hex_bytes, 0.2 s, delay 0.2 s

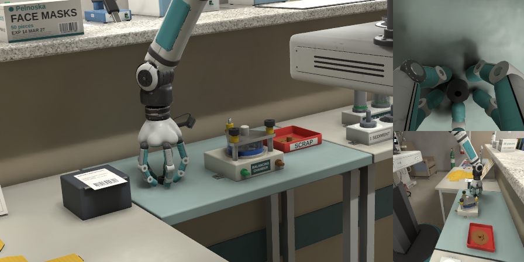R -111 516 1487, 0 100 0, -24 0 -97, 39, tips 0 -28 146, 26 -8 147, 16 22 146, -16 22 147, -26 -9 146. Base. Camera 532, -2 26 96, 100 6 0

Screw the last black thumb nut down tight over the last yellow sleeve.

8038058058008067E3CD48008377F87C88147FD7D77C87F78237CF80482B80D7FD800800800
